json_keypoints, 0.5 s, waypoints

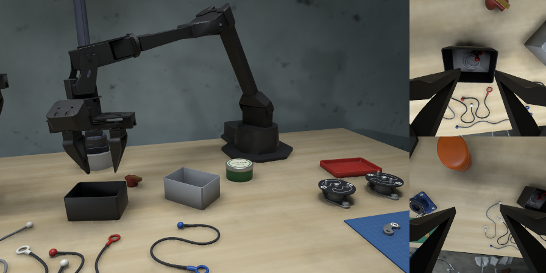R 249 -189 175, 1 -3 -100, -5 100 -3, 66. L 280 26 93, 3 2 -100, 31 95 3, 51. Camera 839 69 299, -92 28 -28, 30 95 -3
{"right": {"points": [247.8, -185.4, 295.2, 251.2, -231.8, 176.5, 246.6, -146.0, 173.9]}, "left": {"points": [276.0, 23.4, 212.5, 290.6, 59.8, 93.7, 268.9, -7.8, 91.5]}}

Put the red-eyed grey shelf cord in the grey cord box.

{"right": {"points": [247.7, -185.5, 295.2, 251.2, -231.9, 176.5, 246.6, -146.1, 174.0]}, "left": {"points": [285.8, 12.6, 136.5, 295.7, 44.1, 15.7, 274.5, -23.7, 17.2]}}
